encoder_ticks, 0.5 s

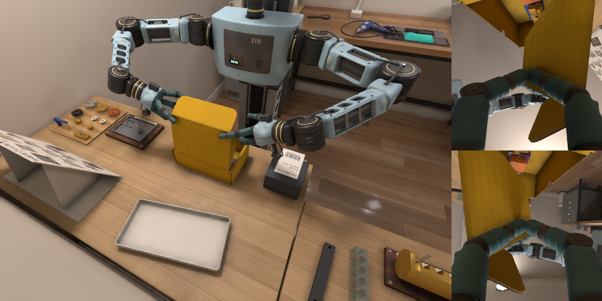R joints 98 64 -105 102 -24 62 -1, 437 -111 195, -17 88 -44, -97 -24 -9, 0, tips 19 -7 130, 19 5 128, -19 66 131, -19 -76 127. L joints 94 63 -99 101 -25 64 0, 438 110 195, -19 -88 -44, 96 -25 9, 0, tips 19 7 130, 19 -5 128, -19 -66 131, -19 75 127. Torso joints 681. Base. Camera 892 295 647, -59 -31 -74, -43 90 -3
3166,2771,859,3211,1780,2758,2038,0,19,-7,130,19,5,128,-19,66,131,-19,-76,127,3116,2764,919,3198,1760,2777,2047,0,19,7,130,19,-5,128,-19,-66,131,-19,75,127,681,0,0,2048

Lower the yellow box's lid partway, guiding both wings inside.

3114,2869,827,3361,1699,2640,1936,0,19,-4,129,19,1,127,-19,67,131,-19,-73,129,3051,2866,895,3351,1684,2653,1943,0,19,4,129,19,-1,127,-19,-66,131,-19,76,127,683,0,0,2048
